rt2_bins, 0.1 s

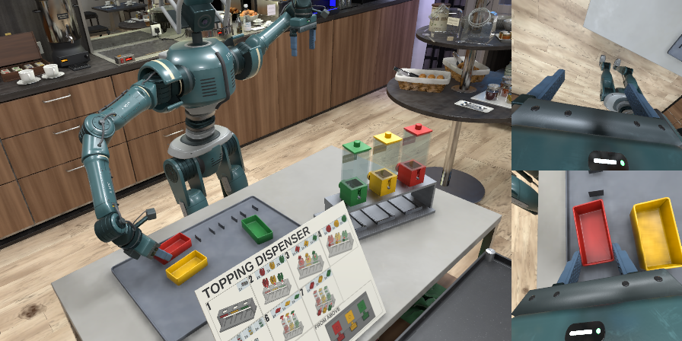R 359 -539 32, 2 59 -81, 100 -3 0, 55. L 300 291 430, 0 0 -100, 0 -100 0, 110. Base. Camera 1203 -1037 831, -58 64 -50, 77 64 -6

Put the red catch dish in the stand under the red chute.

0 128 129 136 128 128 124 138 128 128 128 128 128 128 0 128 128 128
